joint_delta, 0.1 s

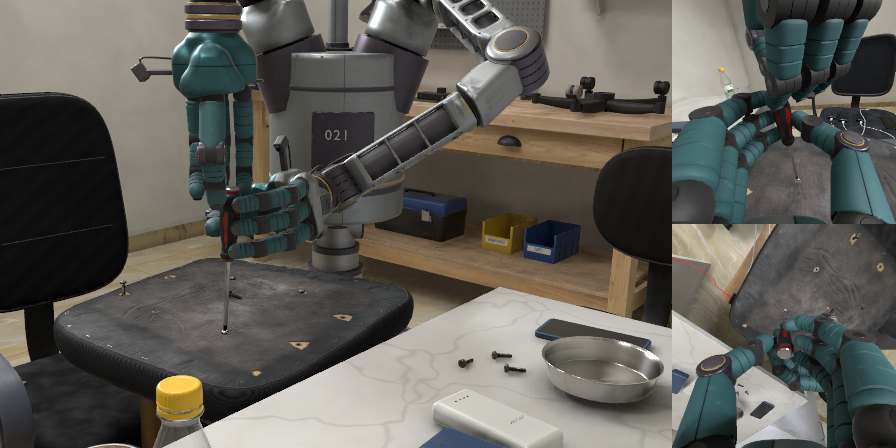R joints 28 64 47 70 -67 73 -149, 836 -255 208, 0 1 -100, -100 3 0, 36, tips 0 -33 232, 37 30 234, 0 31 235, -37 30 235. L joints 25 101 37 92 134 57 -151, 831 -238 142, 83 -55 0, -55 -82 -15, 22, tips 0 25 229, 37 -34 234, 0 -25 235, -37 -14 234. Torso joints 175. Camera 2074 -178 461, -97 8 -25, 8 100 1

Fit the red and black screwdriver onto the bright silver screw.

R498501499501500500502499t500499500i500499500m500500500r500500500 L499505498495499502500485t500480492i500515495m500514495r500513494
